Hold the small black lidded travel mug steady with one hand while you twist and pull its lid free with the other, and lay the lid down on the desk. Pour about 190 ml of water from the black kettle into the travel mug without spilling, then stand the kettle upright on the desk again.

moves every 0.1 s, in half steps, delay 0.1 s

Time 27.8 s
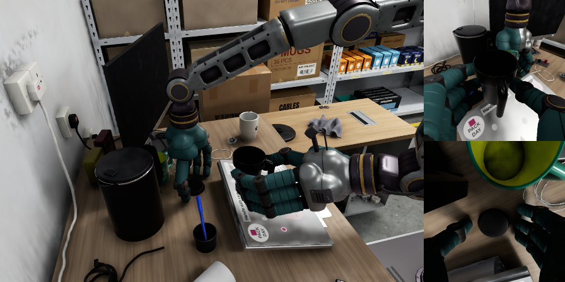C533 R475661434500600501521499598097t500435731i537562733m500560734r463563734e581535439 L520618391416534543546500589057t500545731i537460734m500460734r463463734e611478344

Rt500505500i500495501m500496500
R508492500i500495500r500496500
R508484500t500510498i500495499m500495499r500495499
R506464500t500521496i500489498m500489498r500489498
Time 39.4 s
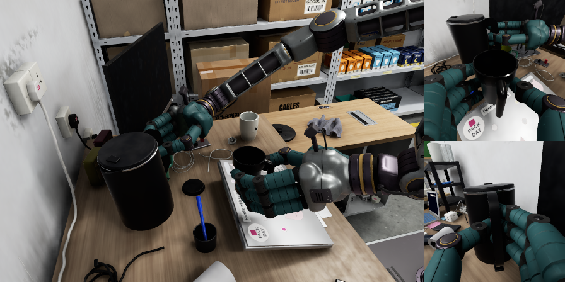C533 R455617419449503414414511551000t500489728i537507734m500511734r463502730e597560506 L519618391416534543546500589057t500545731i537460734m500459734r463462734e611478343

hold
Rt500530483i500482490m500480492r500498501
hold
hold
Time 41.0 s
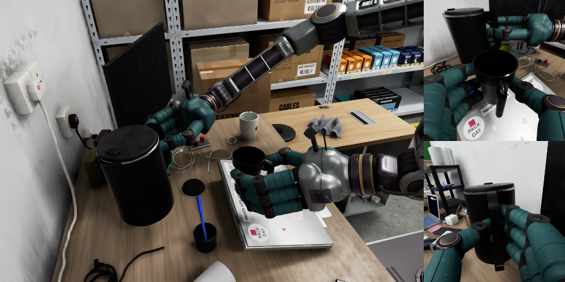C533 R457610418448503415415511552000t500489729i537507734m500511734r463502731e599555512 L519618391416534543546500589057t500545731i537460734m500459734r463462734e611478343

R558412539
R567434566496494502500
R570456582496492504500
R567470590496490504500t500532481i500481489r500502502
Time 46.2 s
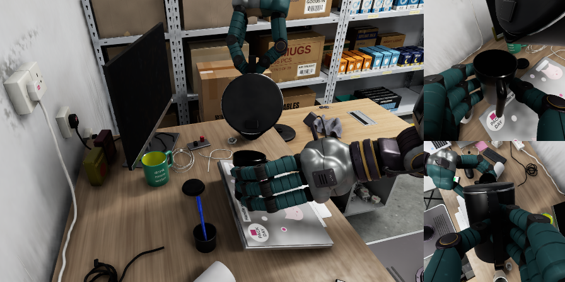C533 R524566437485584448403497523000t500489728i537507734m500511734r463502731e634440508 L519617386415543531545529584057t500545731i537460734m500459734r463462734e614470359

R504488494504500498500
R505488488506500500500
R503486484508502500500
R503484480512502501500
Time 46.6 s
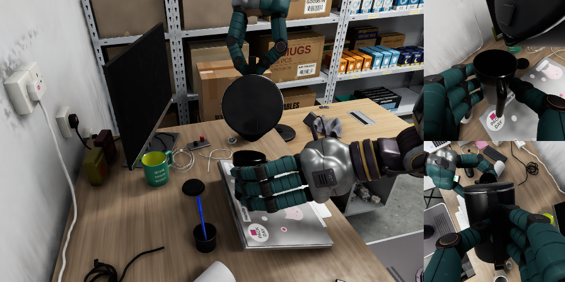C533 R524566435485586451403497523000t500489728i537507734m500511734r463502731e633440506 L519617386415543531545529584057t500545731i537460734m500459734r463462734e614470359

R503484476514500499500
R503486474514500499500
R501486474514500501500
R501484478512502501500
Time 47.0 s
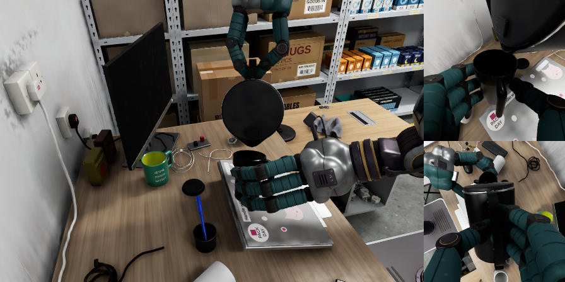C533 R524566431486589457403496523000t500489728i537507734m500511734r463502731e632437500 L519617386415543531545529584057t500545731i537460734m500459734r463462734e614470359

R503480480512500501500
R503480484512500501500
R503480484510500501500
R503482486510500499500i500486493r500487493
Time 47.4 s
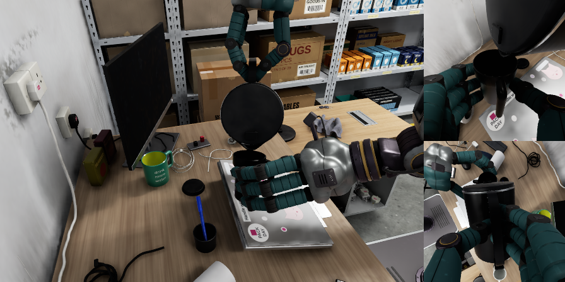C533 R523564427486593465403494523000t500489728i537507733m500511734r463502731e631435495 L519617386415543531545529584057t500545731i537460734m500459734r463462734e614470359

R503482486510500499500
R503480484510500501500
R503480486510500501500
R505480486510500501500
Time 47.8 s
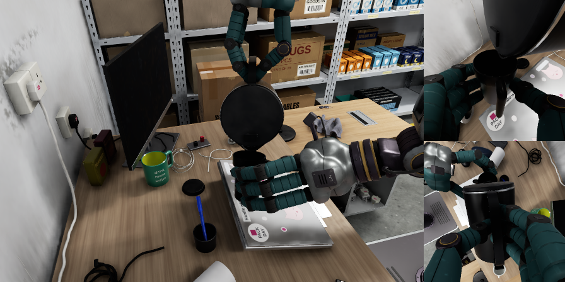C533 R523563424486595470403493523000t500489728i537507733m500511734r463502731e630434490 L519617386415543531545529584057t500545731i537460734m500459734r463462734e614470359

R503482488510500499500
R503482488508500498500
R503482490508500498500
R505482490508500500500
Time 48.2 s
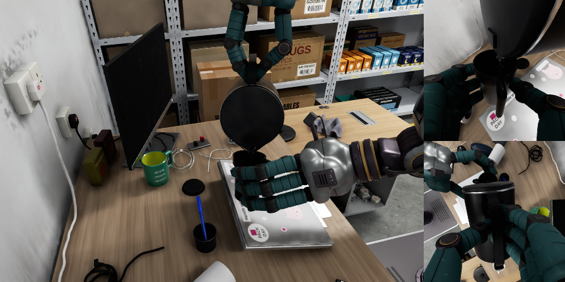C533 R523562423487596474403493523000t500489728i537507733m500511734r463502731e629434487 L519617386415543531545529584057t500545731i537460734m500459734r463462734e614470359

R503482488510500501500
R503482488
R503484490508500500500
R504486496
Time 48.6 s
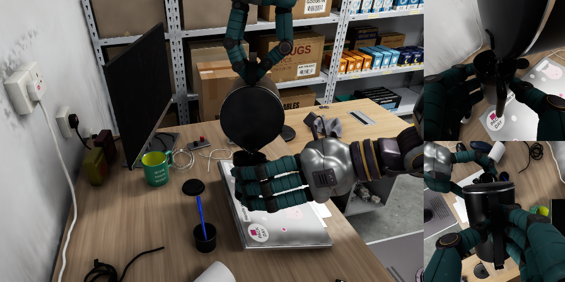C533 R522561420487597478403493523000t500489728i537507733m500511734r463502731e628433484 L519617386415543531545529584057t500545731i537460734m500459734r463462734e614470359

R504486496506498500500
hold
hold
hold
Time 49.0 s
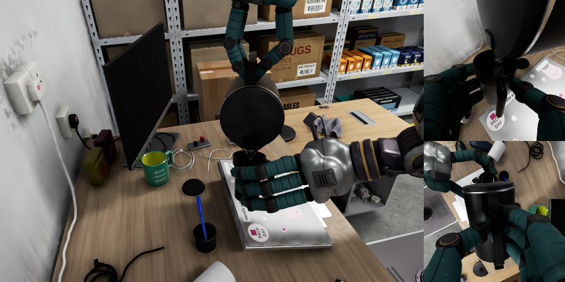C533 R522560420487597480403492522000t500489728i537507733m500511734r463502731e628433483 L519617386415543531545529584057t500545731i537460734m500459734r463462734e614470359

hold
hold
hold
R504492500
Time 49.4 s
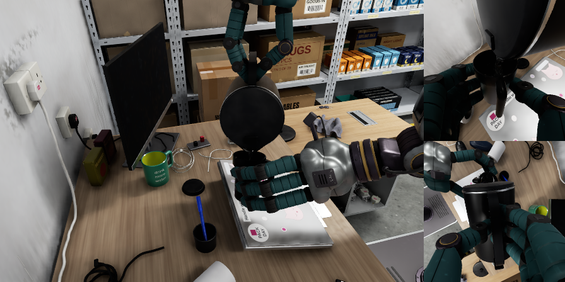C533 R522561420487597480403492522000t500489728i537507733m500511734r463502731e627433483 L519617386415543531545529584057t500545731i537460734m500459734r463462734e614470359

hold
hold
hold
Ri500487494r500486492
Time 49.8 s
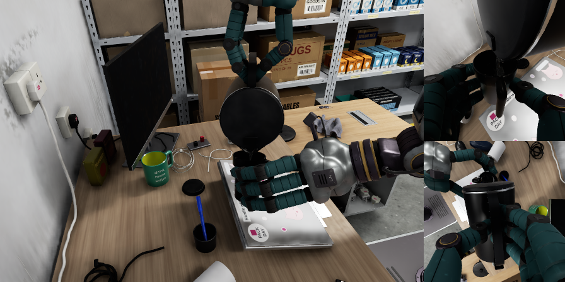C533 R522561420487597480403492522000t500489728i537507733m500511734r463502731e627433483 L519617386415543531545529584057t500545731i537460734m500459734r463462734e614470359

hold
hold
hold
hold
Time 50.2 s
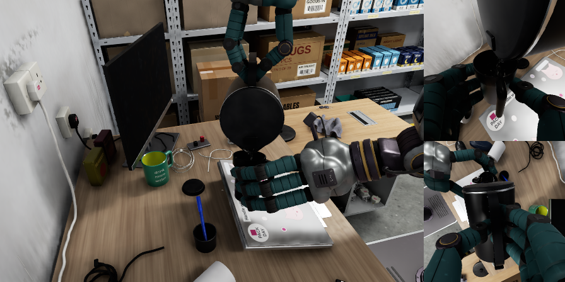C533 R522561420487597480403492522000t500489728i537507733m500511734r463502731e627433483 L519617386415543531545529584057t500545731i537460734m500459734r463462734e614470359

hold
hold
hold
hold
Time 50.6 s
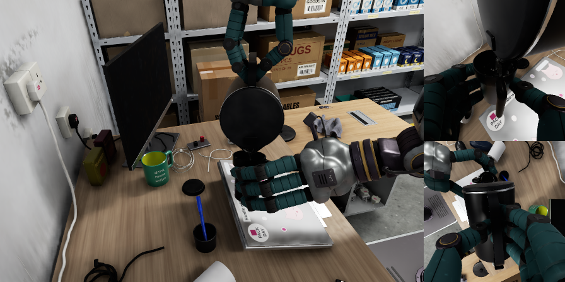C533 R522561420487597480403492522000t500489728i537507733m500511734r463502731e627433483 L519617386415543531545529584057t500545731i537460734m500459734r463462734e614470359

hold
hold
hold
hold
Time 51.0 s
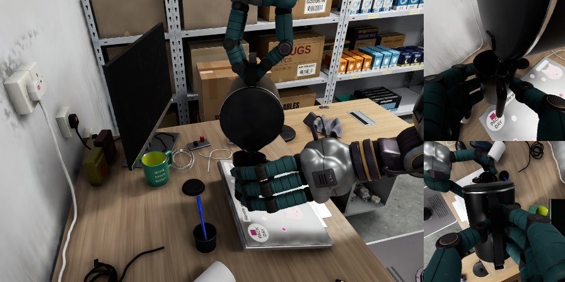C533 R522561420487597480403492522000t500489728i537507733m500511734r463502731e627433483 L519617386415543531545529584057t500545731i537460734m500459734r463462734e614470359

hold
hold
hold
hold
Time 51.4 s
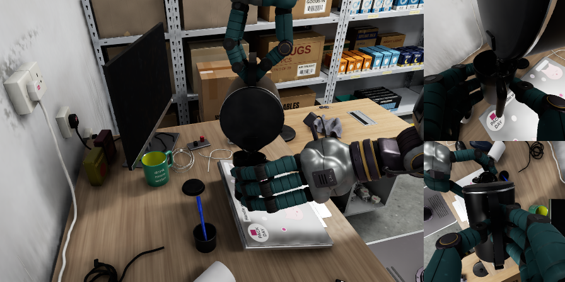C533 R522561420487597480403492522000t500489728i537507733m500511734r463502731e627433483 L519617386415543531545529584057t500545731i537460734m500459734r463462734e614470359

hold
hold
hold
R504488498504500498500
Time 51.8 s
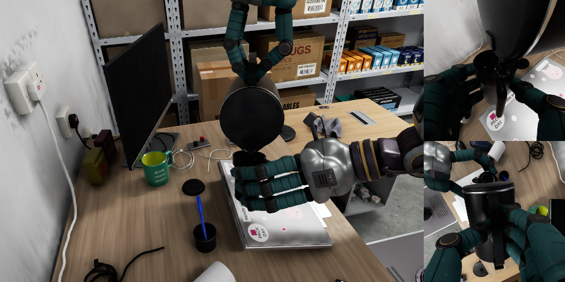C533 R522561420487597480403492522000t500489728i537507733m500511734r463502731e627433483 L519617386415543531545529584057t500545731i537460734m500459734r463462734e614470359

hold
R504486496506500500500
hold
R506486496
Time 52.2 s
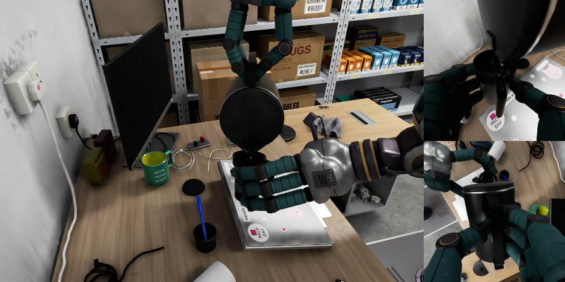C533 R522561420488597481403492522000t500489728i537507733m500511734r463502731e627433482 L519617386415543531545529584057t500545731i537460734m500459734r463462734e614470359

R504488496t500528485i500488495r500485492
R504488496504500498500
R504488496506500498500
R504486496
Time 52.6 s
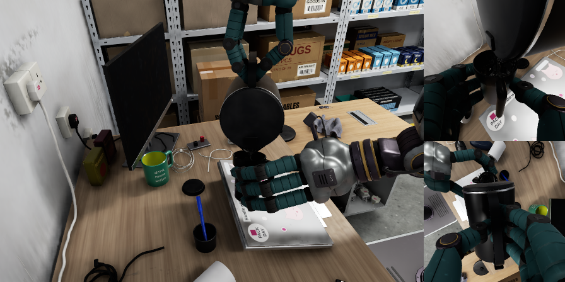C533 R522561420488598481403492522000t500490728i537507734m500511734r463502731e627433482 L519617386415543531545529584057t500545731i537460734m500459734r463462734e614470359

hold
R504486498
R504488498504500500500
R504488496506500500500
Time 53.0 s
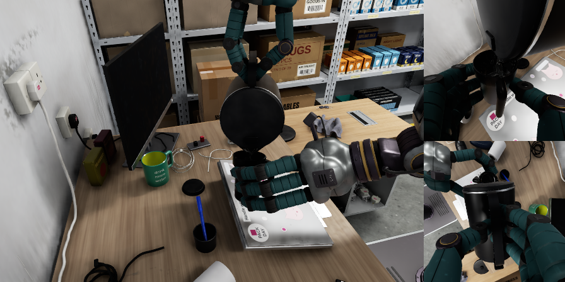C533 R522560419488598483403492522000t500490729i537507734m500511734r463502731e627433481 L519617386415543531545529584057t500545731i537460734m500459734r463462734e614470359

hold
R504486494
hold
R504486496506500500500
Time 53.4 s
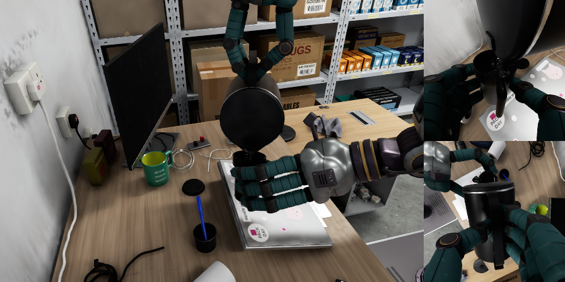C533 R522560419488598484403492522000t500490729i537507734m500511734r463502731e627433480 L519617386415543531545529584057t500545731i537460734m500459734r463462734e614470359

hold
R504488498502500500500
R504492506500500500500
R505496514496500500500r500484491
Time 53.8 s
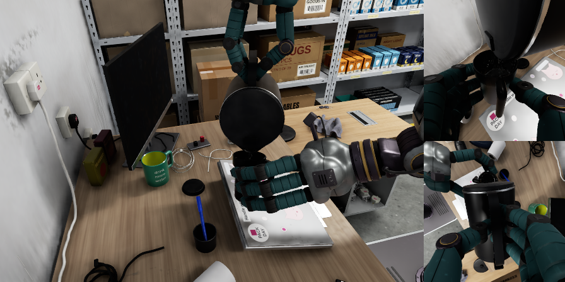C533 R522560418488598484403492522000t500490729i537507734m500511734r463502731e627433480 L519617386415543531545529584057t500545731i537460734m500459734r463462734e614470359

R507500518492500500500
R509504525488500501500
R508506530486500503500e503516550
R508504534484500503500e503518554
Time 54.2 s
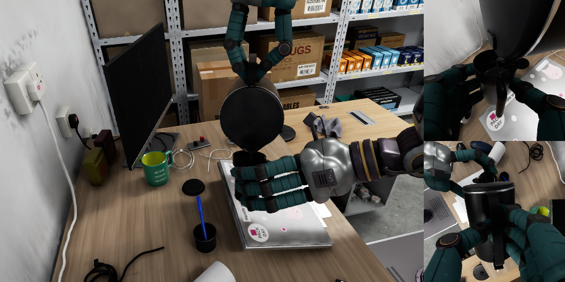C533 R523562423487596475403493522000t500490729i537507734m500511734r463502731e628433485 L519617386415543531545529584057t500545731i537460734m500459734r463462734e614470359

R508502534484500501500e502516546
R509500526486500499500e500516536
R509500521490500499500e497516528 Lt500463487m500521494r500520494
R507498512494500500500e495512516
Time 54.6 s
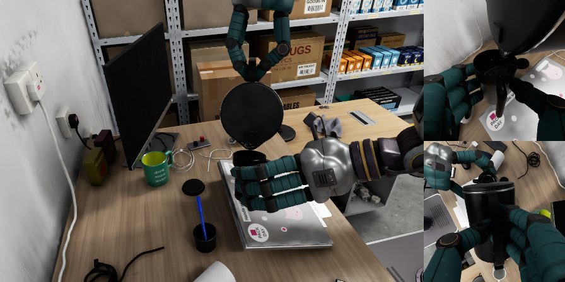C533 R523565428486592463403494523000t500490729i537507734m500511734r463502731e631436496 L519617386415543531545529584057t500545731i537460734m500459734r463462734e614470359

R504492508498500500500e494508506
Re492506500
Re490504495
R504488498502500500500 L502494498
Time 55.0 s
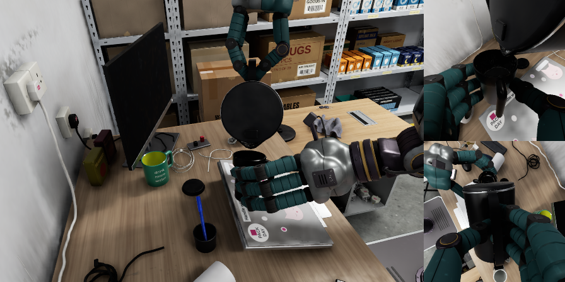C533 R523566430486591461403495523000t500490729i537507734m500511734r463502731e631437499 L519617386415543531545529584057t500545731i537460734m500459734r463462734e614470359

hold
hold
hold
hold
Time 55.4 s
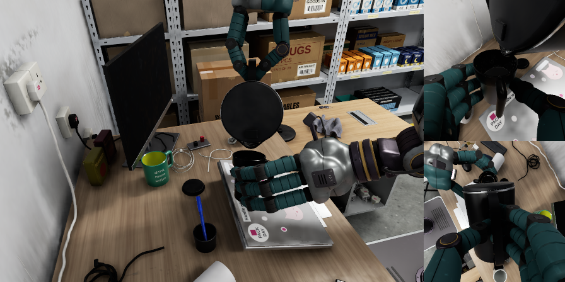C533 R523566430485591460403495523000t500490729i537507734m500511734r463502731e631437499 L519617386415543531545529584057t500545731i537460734m500459734r463462734e614470359

hold
hold
hold
hold
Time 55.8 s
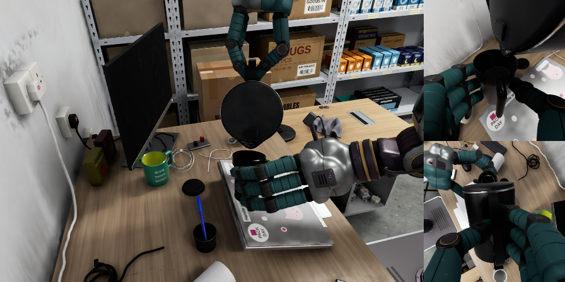C533 R523566430485591461403495523000t500490729i537507734m500511734r463502731e631437499 L519617386415543531545529584057t500545731i537460734m500459734r463462734e614470359

hold
hold
hold
hold
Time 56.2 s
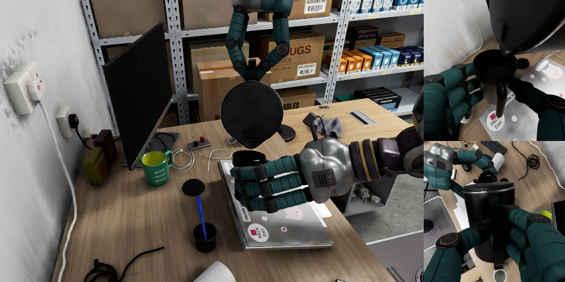C533 R523566430485591461403495523000t500490729i537507734m500511734r463502731e631437499 L519617386415543531545529584057t500545731i537460734m500459734r463462734e614470359

hold
hold
hold
hold
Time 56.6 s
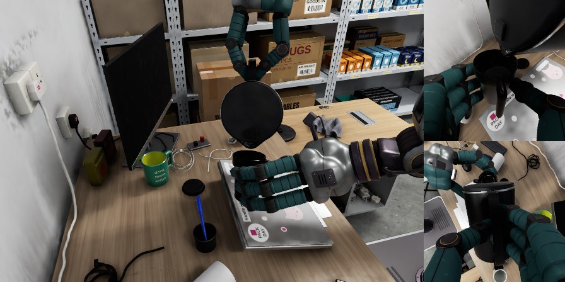C533 R523566430485591461403495523000t500490729i537507734m500511734r463502731e631437499 L519617386415543531545529584057t500545731i537460734m500459734r463462734e614470359

hold
hold
hold
hold
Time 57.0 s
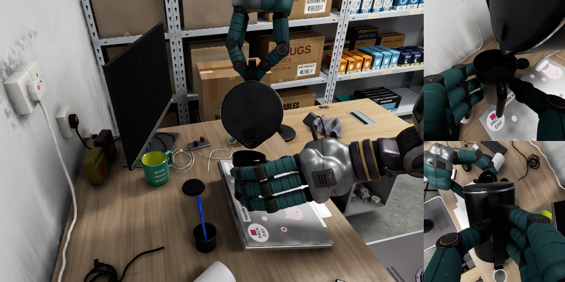C533 R523566430485591461403495523000t500490729i537507734m500511734r463502731e631437499 L519617386415543531545529584057t500545731i537460734m500459734r463462734e614470359

hold
hold
hold
hold
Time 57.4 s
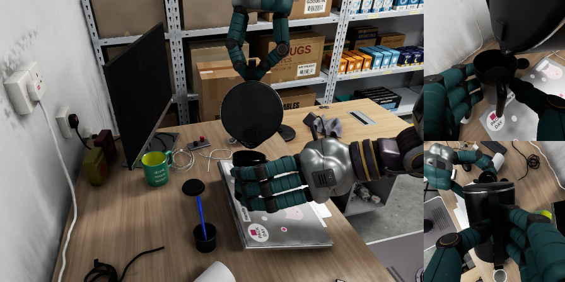C533 R523566430485591461403495523000t500490729i537507734m500511734r463502731e631437499 L519617386415543531545529584057t500545731i537460734m500459734r463462734e614470359

hold
hold
hold
Rr500483490
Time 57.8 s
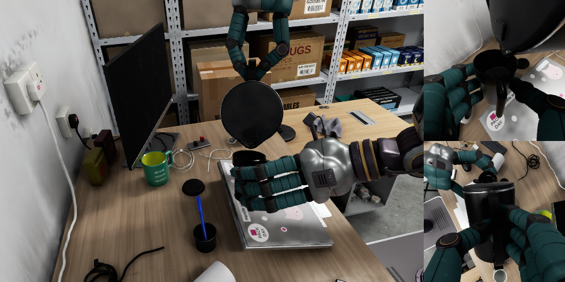C533 R523566430485591461403495523000t500490729i537507734m500511734r463502731e631437499 L519617386415543531545529584057t500545731i537460734m500459734r463462734e614470359

hold
hold
hold
hold
